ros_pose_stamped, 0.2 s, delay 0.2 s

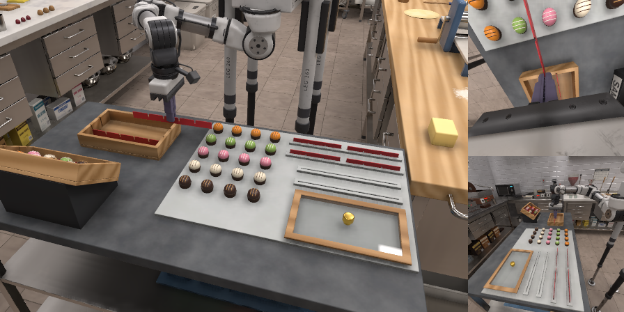R 654 -110 101, -1 0 -100, 100 10 -1, 1. Base. Camera 1403 371 603, -75 -30 -59, -37 93 0
pose: {position: {x: 0.6539, y: -0.1103, z: 0.1007}, orientation: {x: -0.672, y: -0.740, z: 0.003, w: 0.003}}
gripper: {position: 0.0010}
base: {forward: 0.0000, left: 0.0000, turn_left: 0.000}

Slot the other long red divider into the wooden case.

pose: {position: {x: 0.6460, y: -0.2250, z: 0.0881}, orientation: {x: -0.673, y: -0.740, z: 0.005, w: 0.002}}
gripper: {position: 0.0000}
base: {forward: -0.0002, left: -0.0002, turn_left: 0.000}
